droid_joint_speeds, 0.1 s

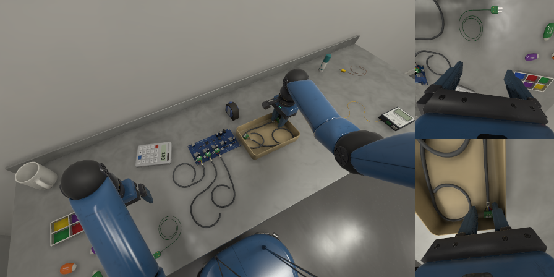R joints 18 26 59 0 -85 71, 562 -374 871, 0 0 -100, 100 1 0, 34. L joints 7 5 109 0 -114 -7, 450 262 982, 0 0 -100, 0 100 0, 94. Torso joints 802. Base. Camera 233 92 1532, 50 -20 -84, -44 -90 -5

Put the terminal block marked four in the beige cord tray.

[0.00, -0.05, 0.33, 0.00, -0.28, 0.00, 0.63, 0.00, 0.00, 0.00, 0.00, 0.00, 0.00, 0.00, 0.001, 0.000, 0.000, 0.00]
